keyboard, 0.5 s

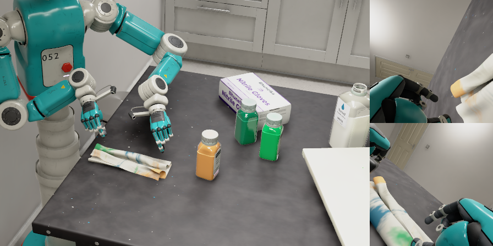R -184 830 1221, 42 84 -36, -1 -39 -92, 12, tips 10 15 82, 10 46 83, 4 29 49, -7 27 43, -14 27 39. L -30 831 1165, 27 89 -37, 1 39 92, 11, tips 10 -16 82, 10 -45 83, 4 -29 49, -7 -27 44, -14 -26 39. Camera 888, 2 54 84, 100 -3 0

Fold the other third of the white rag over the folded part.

R> f11 s9 i18 e9 l14 x1 L> a5 f11 s8 i18 e10 l13
